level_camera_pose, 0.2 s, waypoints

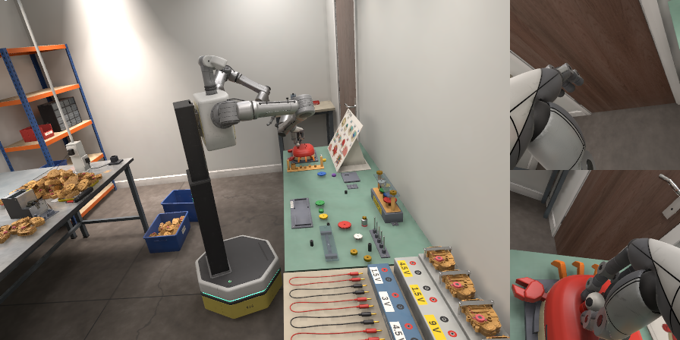R 185 716 2069, 3 100 5, 67 -6 74, 2, tips 17 38 133, 27 65 136, 6 47 131, -11 46 60. L 89 634 2335, 0 100 0, -90 0 -44, 104, tips 6 38 115, 25 -142 112, 7 -143 113, -11 -143 109. Base. Camera 807, -6 38 92, 99 15 0
R546679767503600505567494574002t500500500i500500500m500500500r500500500 L522658834500600500410500456104t500500500i500500500m500500500r500500500 B500500500

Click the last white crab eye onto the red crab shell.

R546679768504600505566494575003t500499500i500501500m500503500 L522659834t500501499
